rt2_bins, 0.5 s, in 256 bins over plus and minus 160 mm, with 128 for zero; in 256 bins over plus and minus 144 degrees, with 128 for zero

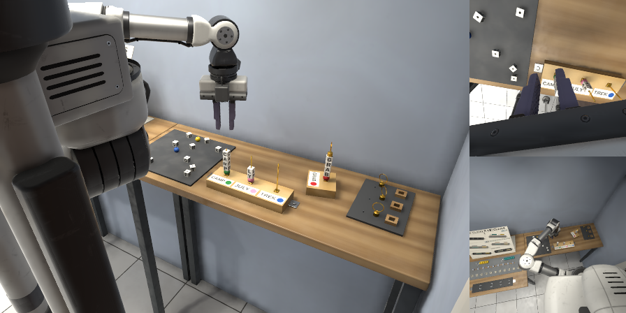R 643 136 939, -1 -1 -100, 56 -83 0, 23. Base. Camera 50 -386 1323, 66 54 -52, 63 -77 -1

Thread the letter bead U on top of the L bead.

0 154 212 102 128 128 144 201 128 128 128
